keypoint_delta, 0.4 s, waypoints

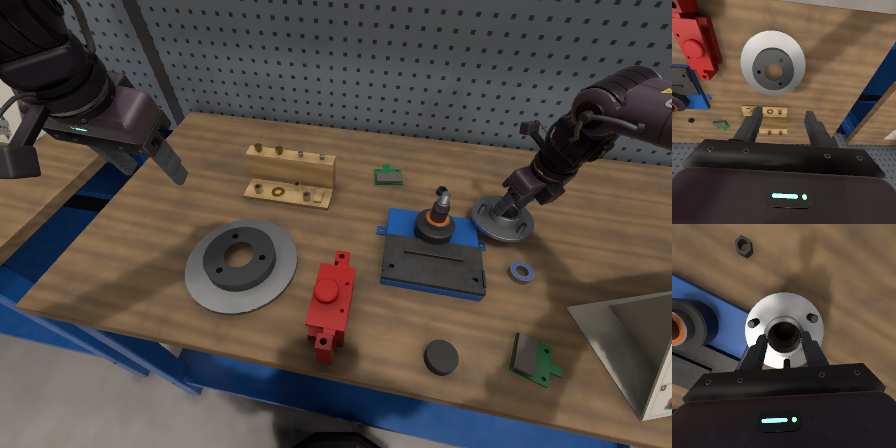R 376 499 460, -7 98 19, 94 0 35, 49. L -236 266 310, 0 96 29, -98 -6 20, 61. Base. Head 0 50. Camera 580, 0 77 64, 100 0 0

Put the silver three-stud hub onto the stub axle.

R499521500472499489530499511 L500500501 B500500500
